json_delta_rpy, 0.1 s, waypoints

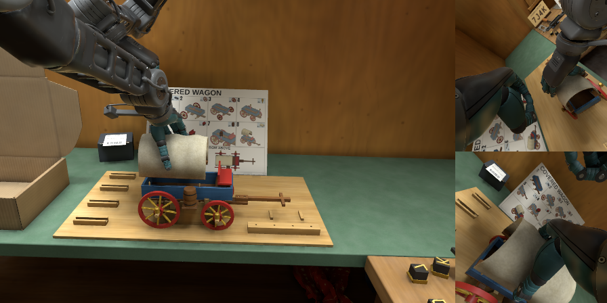R 77 -81 1001, 20 12 -97, -22 97 8, 96, tips 15 -15 121, 21 106 124, 4 101 126, -12 100 122. L -13 -28 1132, -4 17 -98, -98 -22 1, 0, tips 17 -40 105, 19 -51 107, 7 -44 68, -10 -41 60. Base. Camera 372 -778 1308, -20 91 -37, 97 23 3

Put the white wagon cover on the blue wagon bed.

{"right": {"position": {"x": 2.9, "y": 1.0, "z": -7.0}, "rotation": {"roll": -1.0, "pitch": -0.9, "yaw": -0.5}, "grip": 0.92, "thumb": {"thumb_x": -1.9, "thumb_y": 14.4, "thumb_z": 3.0}, "index": {"index_x": -0.6, "index_y": -9.5, "index_z": 3.0}, "middle": {"middle_x": -0.2, "middle_y": -6.1, "middle_z": 0.2}, "ring": {"ring_x": -0.4, "ring_y": -4.2, "ring_z": 0.5}}, "left": {"position": {"x": 0.0, "y": 0.0, "z": 0.1}, "rotation": {"roll": -0.4, "pitch": -0.1, "yaw": 0.0}, "thumb": {"thumb_x": 1.4, "thumb_y": -1.9, "thumb_z": -0.6}, "index": {"index_x": 0.4, "index_y": 1.1, "index_z": -0.1}, "middle": {"middle_x": 0.0, "middle_y": 0.0, "middle_z": 0.1}, "ring": {"ring_x": 0.0, "ring_y": -0.1, "ring_z": -1.6}}, "base": {"forward": 0.3, "left": 0.1, "turn_left": 0.0}}
